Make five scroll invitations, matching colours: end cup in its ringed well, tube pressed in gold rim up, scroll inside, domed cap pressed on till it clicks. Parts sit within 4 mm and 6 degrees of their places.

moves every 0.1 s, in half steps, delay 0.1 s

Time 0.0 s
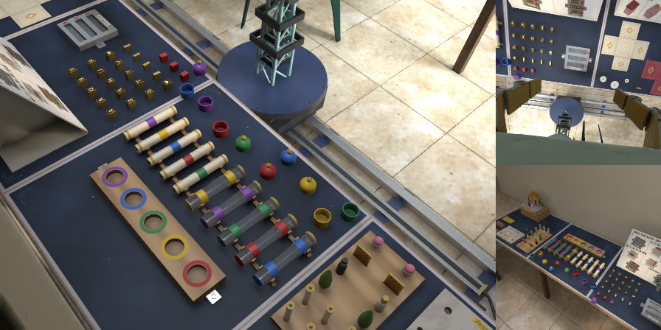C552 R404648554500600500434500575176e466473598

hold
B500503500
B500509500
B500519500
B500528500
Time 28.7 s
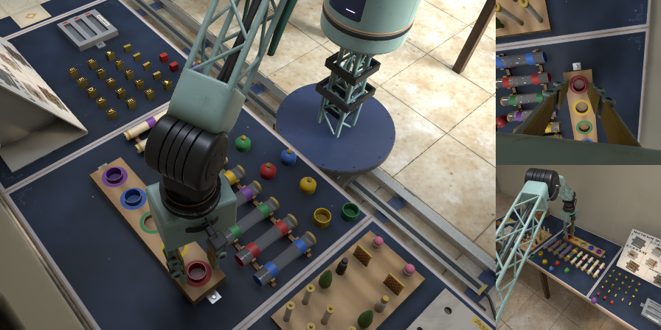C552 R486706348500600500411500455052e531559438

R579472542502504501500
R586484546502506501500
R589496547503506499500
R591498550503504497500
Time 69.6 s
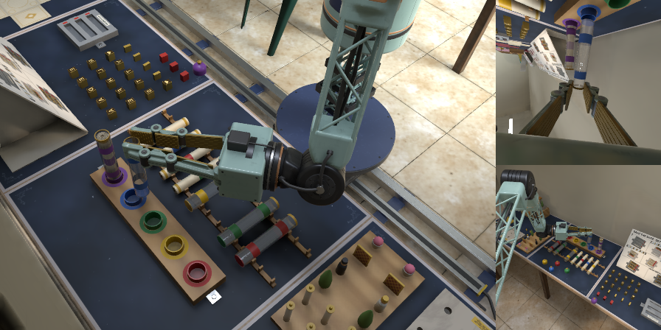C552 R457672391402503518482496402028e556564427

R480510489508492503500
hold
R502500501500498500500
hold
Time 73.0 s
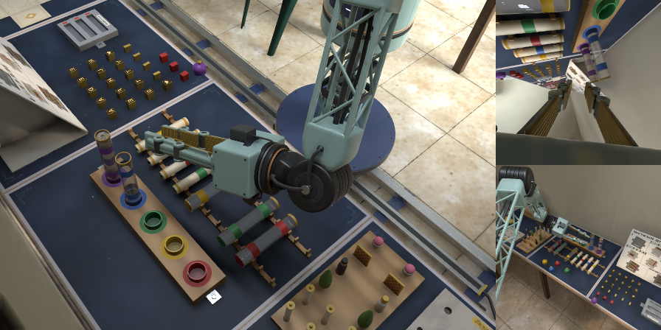C552 R468681403420533550440458432036e557560428

R515516549450550481500
R515518548448550480500
R517520550448550480500
R519522551448550478497
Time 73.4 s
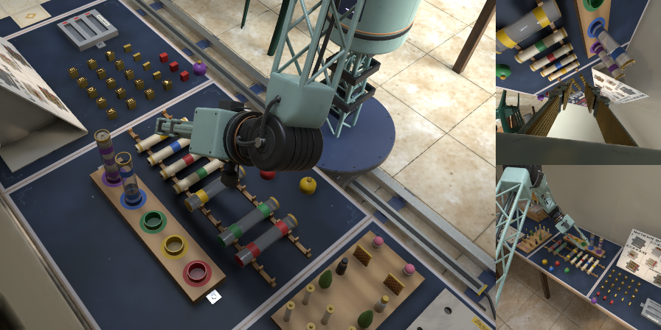C552 R471685413444561557418448475036e548547436

R519522551448550478500
R517522550448550478497
R517524550450548479497
R517524548452544479500
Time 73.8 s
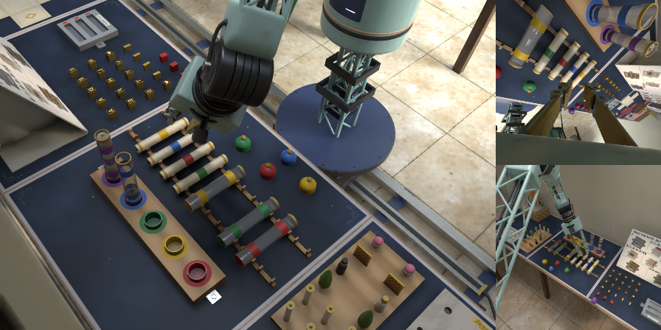C552 R475690424471585544412458523032e536529451

R517530548450546481500
R519534551448548480500
R515540548451542481500
R511542542459536484500
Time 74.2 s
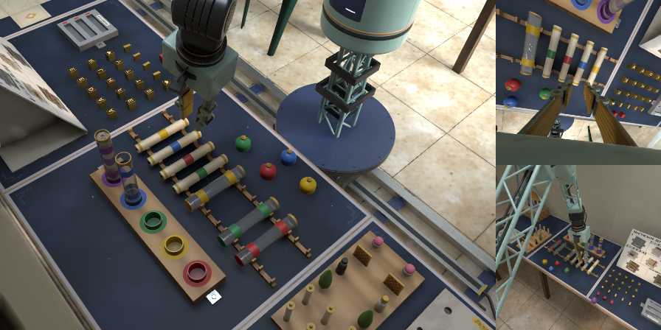C552 R479697435491598517423482562032e525515468

R505544529473526487500
R501540517484514490500
R500526506491506495500
R501508504
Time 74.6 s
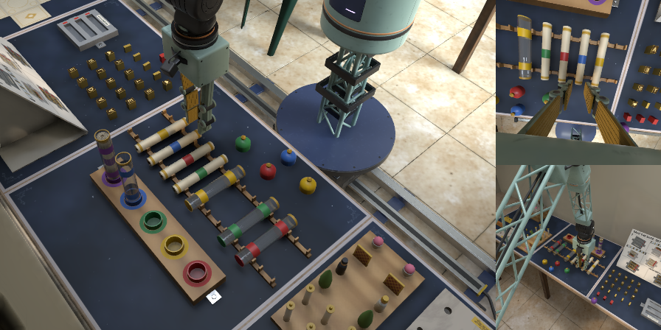C552 R480706440499600501434499575032e515514477

hold
hold
R502518501
R503534499
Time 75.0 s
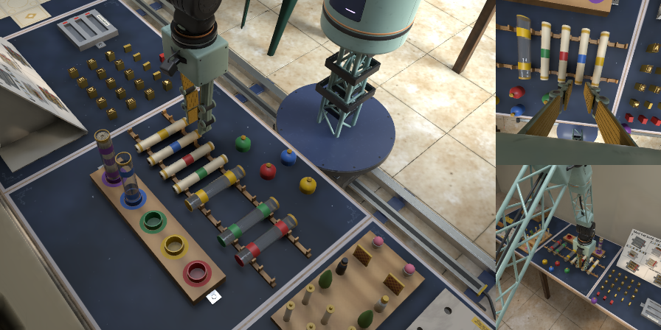C552 R480707440500600500434500575032e514515478

R501538498
R500530500
R500516500500500500500
hold
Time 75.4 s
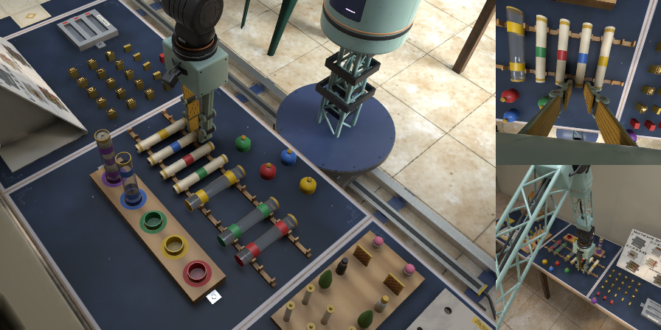C552 R481714440500600500434500575032e511520475

hold
R500500500500500500478
hold
hold
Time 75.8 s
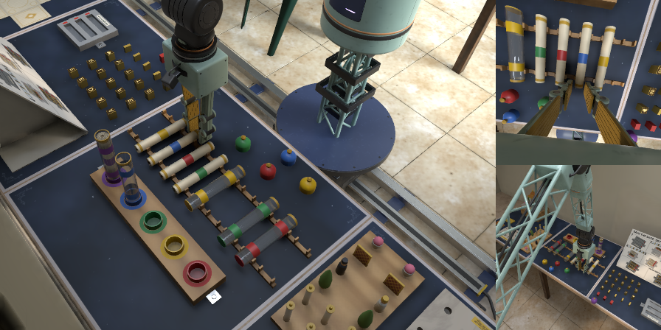C552 R481714440500600500434500575032e511521474

hold
hold
hold
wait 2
R500476500
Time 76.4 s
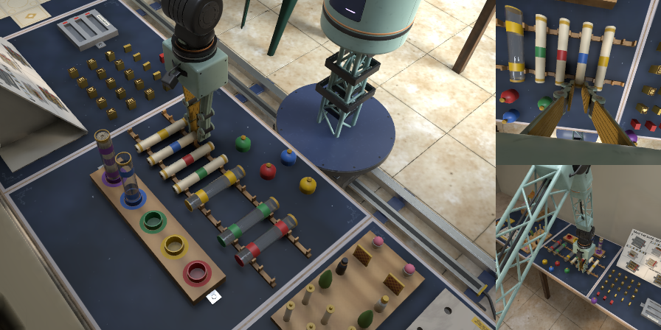C552 R481714440500600500434500575020e511521474

R500448500502498501500
R496430499513488505500
R487430494525476507500
R480430489537468510500
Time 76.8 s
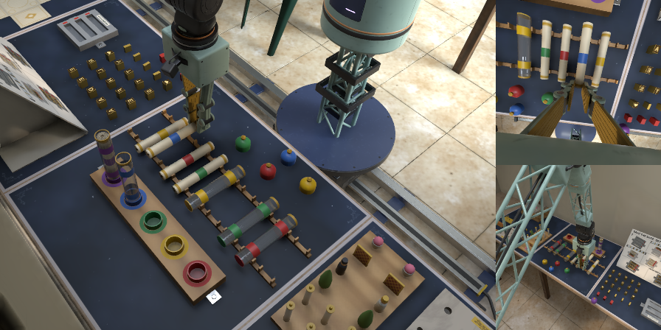C552 R480704440499600502431498572020e515514477

R475426487546462514500
R472428482551458517500
R472432478552456520500
R475436475550458521500
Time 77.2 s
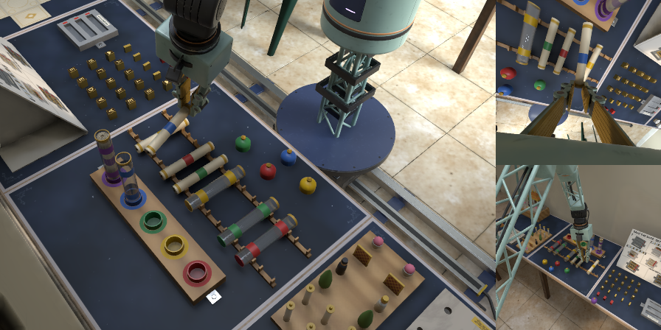C552 R476688437488595528415475546020e526513470

R476442473548460521500
R476442471549458519500
R477442467549456519500
R478440461550454519500
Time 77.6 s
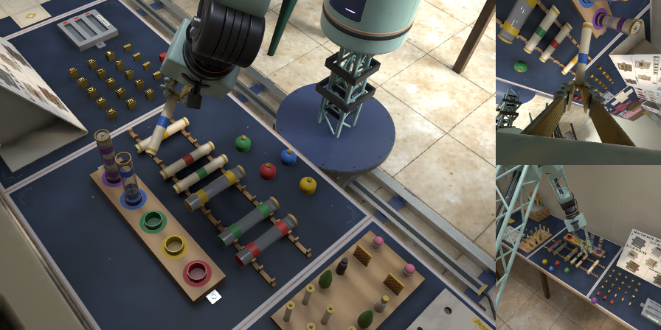C552 R470675432465579550410456507020e537519458

R479440457550452521500
R479444455552452522500
R481444451552452522500
R482448447550452521500
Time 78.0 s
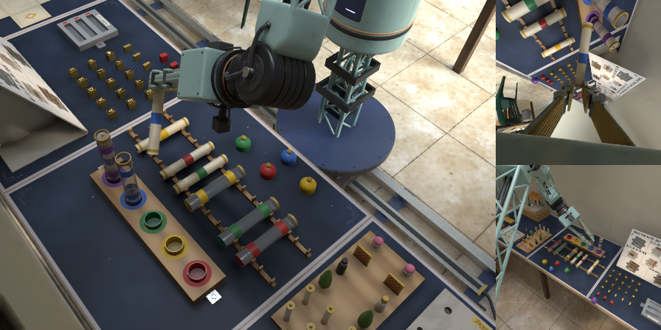C552 R466661423439555557421453461020e547527447

R485450446550452521500
R486454447547454518500
R488460447543458517500
R488464447543458517500
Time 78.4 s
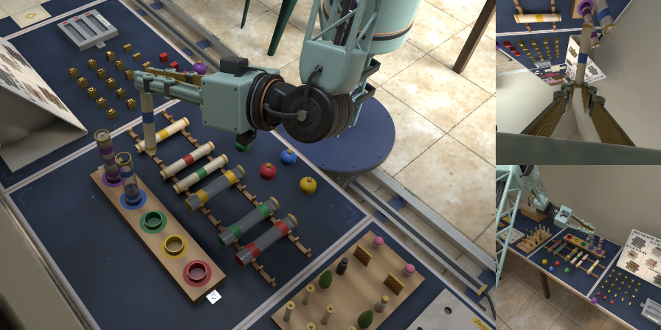C552 R462650411416527547446466423020e556534440

R487466440545456517500
R481472439543458517500
R475482438535462514500
R470494445524472510500
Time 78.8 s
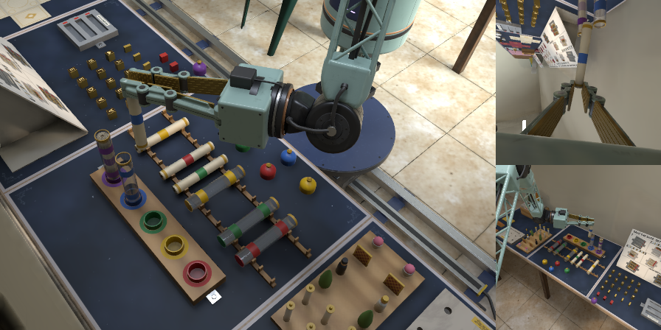C552 R459642399403506525475490404020e559537437

R467504459513486505500
R474510476
R487508489
hold
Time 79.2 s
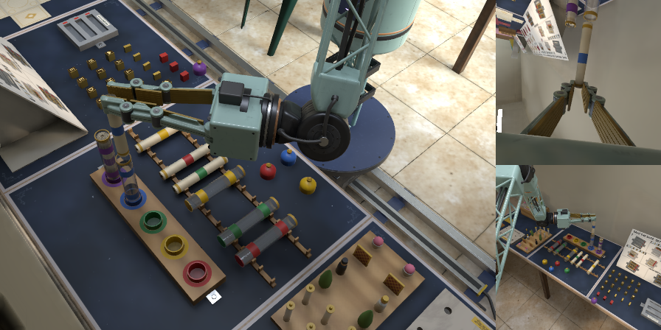C552 R453643390401500514486500401020e555542436

hold
hold
R502506501
R504516499
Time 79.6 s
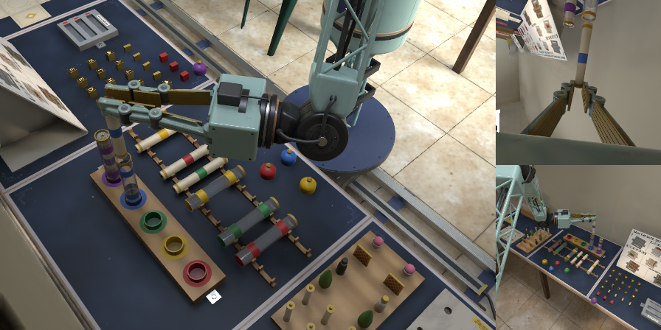C552 R453643390401500513487500401020e555541436

R503526499
R500534500
R499538502
R500542500
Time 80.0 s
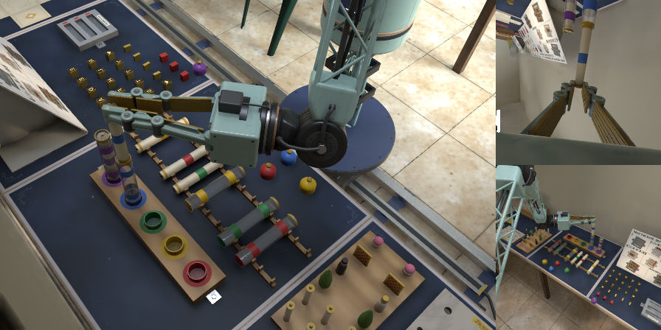C552 R453648390401500513487500401020e555546434

R500546500
R500552500
R500558500500498500500
R500564500
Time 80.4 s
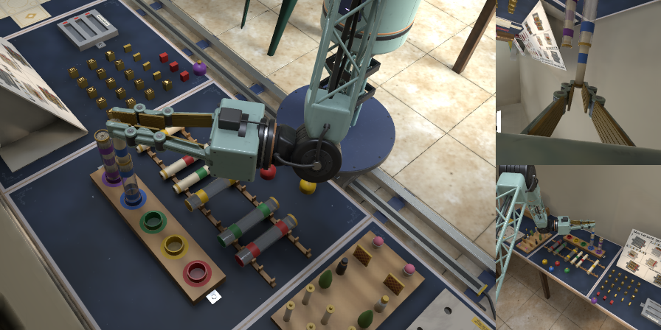C552 R453658390401499513487500401020e554554431

R501566498
R500562500
R500552500
R500536500
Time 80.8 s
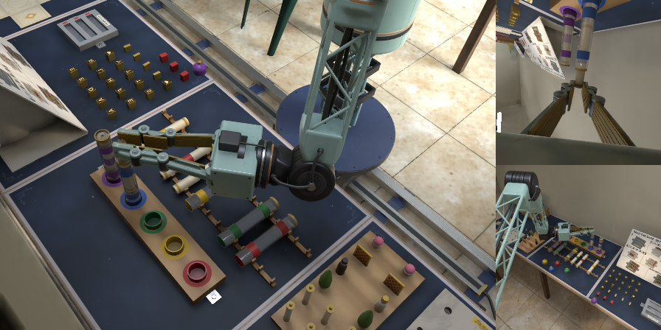C552 R453672390401499513487500401020e553567427

R502520501
hold
hold
hold
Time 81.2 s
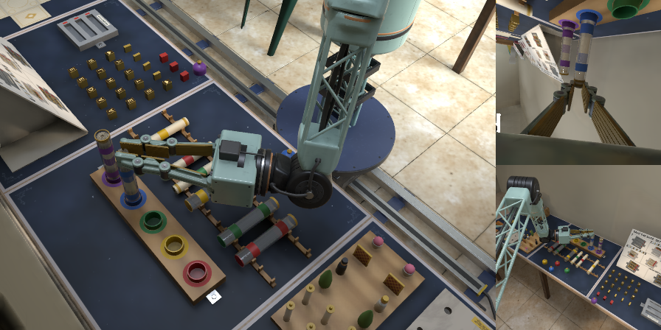C552 R453677390401499512488500401020e552571426

hold
hold
R500500500500500500515
R500500500500500500514
hold
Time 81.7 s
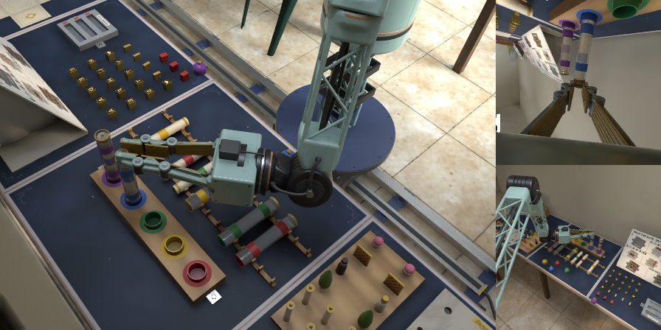C552 R453677390401500512488500401020e552570426

hold
hold
hold
R511492498
R534478495500502500500
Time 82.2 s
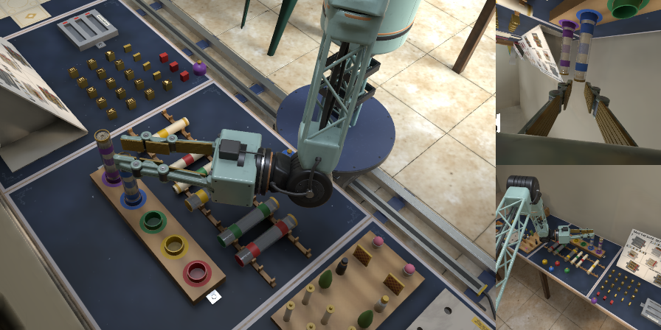C552 R453677390401500512488500401034e552570426

R554474495489512496500
R566486497471528492500
R568502498458542488503
R563510500453548484500
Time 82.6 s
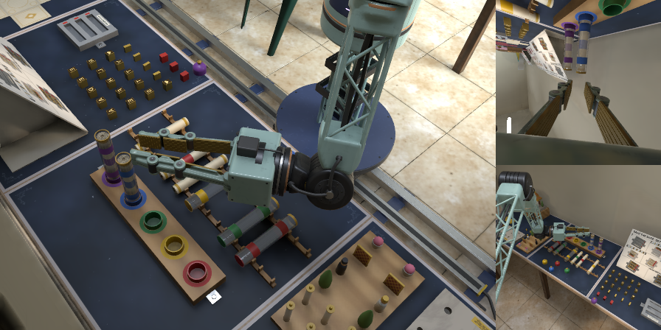C552 R464673389402504521479490403034e561566425

R559514501451548483504
R554516502453548484500
R552518503453548484500
R550520502451548483500
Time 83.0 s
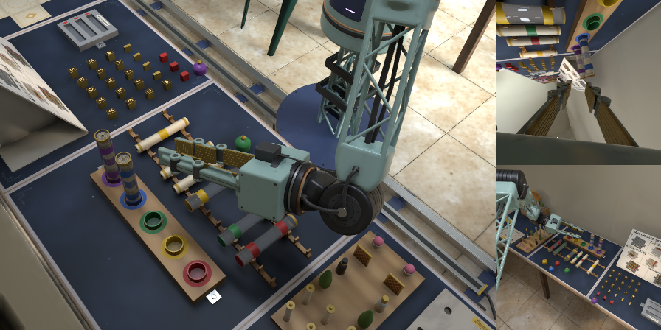C552 R477676389416527547446463425038e566564424

R552522503449548483500
R554522502449548483500
R556522502449548483503
R559526501450548481500
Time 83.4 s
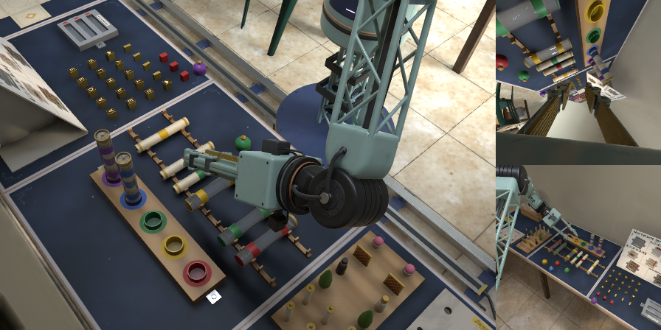C552 R489680390439554558422449464038e563557427

R559528501448550480500
R559528501448550480500
R559528499448548478500
R558528499450544479500
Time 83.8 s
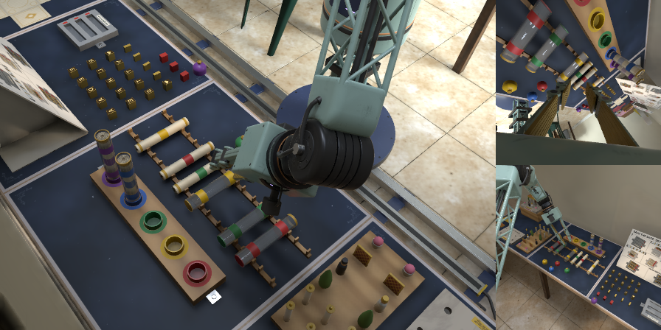C552 R502687390464579549412453512041e558543435

R557530500452544479500
R561536500450546479500
R558542499450544481500
R551542500453540482500
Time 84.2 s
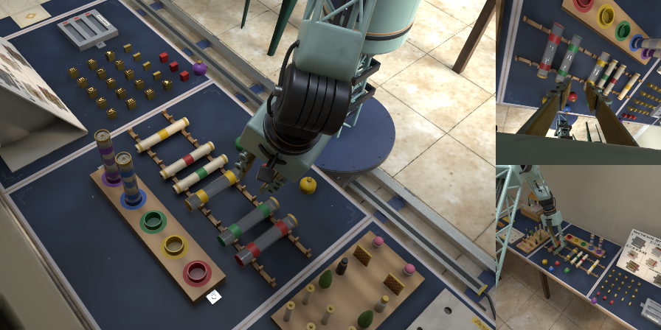C552 R515694390486596526419474553041e554527444

R538542500465532484500
R521540501477520488500
R513532500486510491500
hold
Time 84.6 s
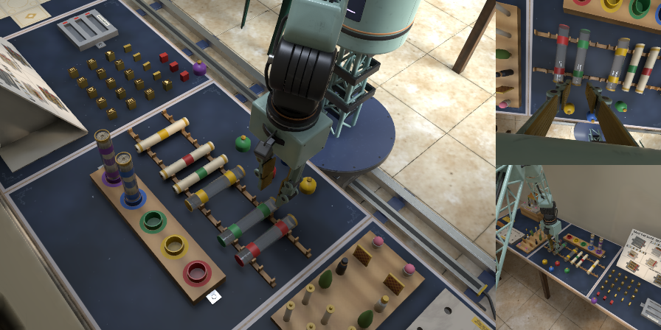C552 R524703390498600503433496574041e551522450

hold
hold
hold
R500518500
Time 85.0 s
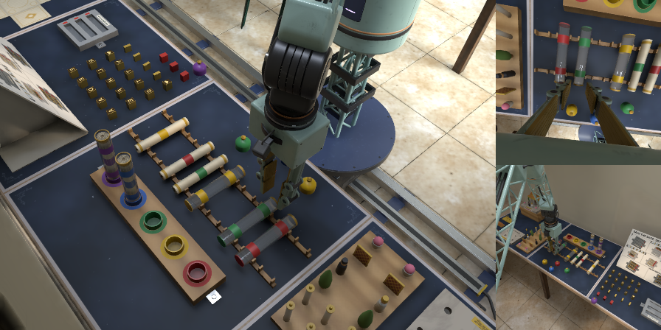C552 R525705390500600500434500575041e549522450

R499534502
R500540500
R500530500
R502516501
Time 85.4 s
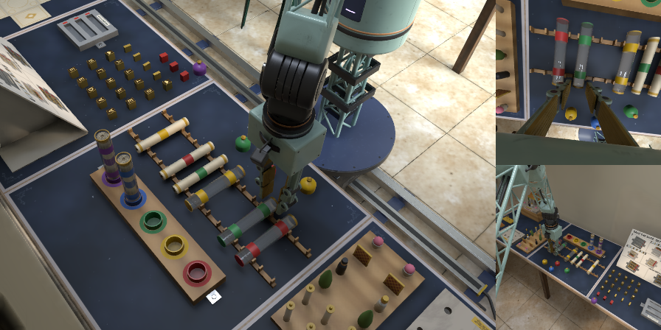C552 R525711390500600500434500575041e548526447

hold
R500498500
R498500499500502500478
hold
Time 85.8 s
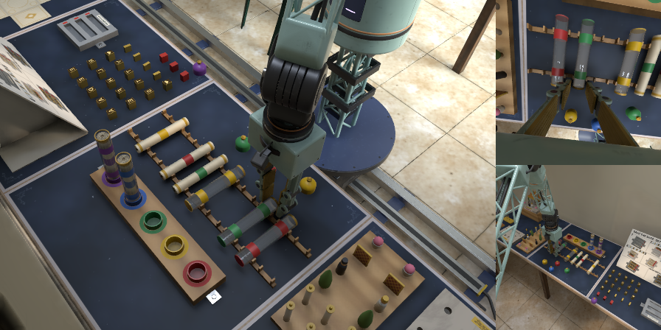C552 R525713390500600500434500575041e548528447

hold
hold
hold
hold
